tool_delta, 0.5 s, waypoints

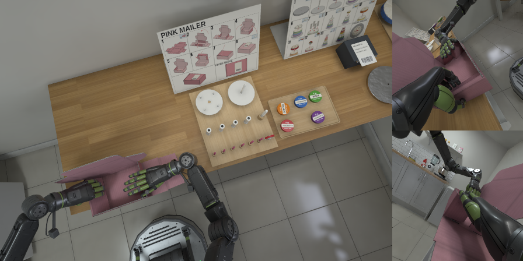R -212 1046 -9, -54 78 -33, -74 -62 -25, 28, tips 50 106 74, 27 143 96, 5 153 102, -18 145 97, -39 123 86. L -419 1003 -41, 5 100 3, -93 6 -37, 37, tips 15 -22 124, 21 -74 125, 4 -75 124, -12 -73 121, -28 -74 109. Base. Camera 1050, 0 97 22, 100 0 0

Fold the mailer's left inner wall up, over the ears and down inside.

R499493509501501502502t500497504m500500500r501501501l498499501 L499509511490500501490t500495499i500503499m500502500r500501500l500503500 B500500500
